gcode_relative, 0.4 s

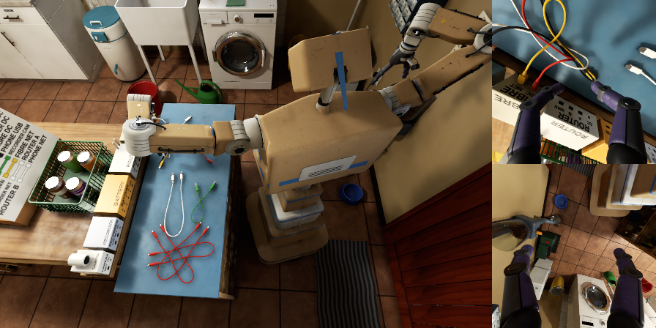R 227 -438 266, 0 0 -100, 0 100 0, 126, tips 0 -74 146, 0 74 147. L 263 621 97, 7 11 -99, -95 -30 -10, 42, tips 0 36 146, 0 -23 147. Base. Camera -453 344 1077, 47 -9 -88, -24 -97 -3

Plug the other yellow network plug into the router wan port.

T2 G91 G1 X-16.7 Y7.2 Z-7.3 A-1.2 B-6.8 C14.1 S17.0
T2 M100 (thumb) 0.0 -9.9 -1.9
T2 M100 (index) 0.0 15.1 -4.0
M100 (base) 0.1 0.0 0.0
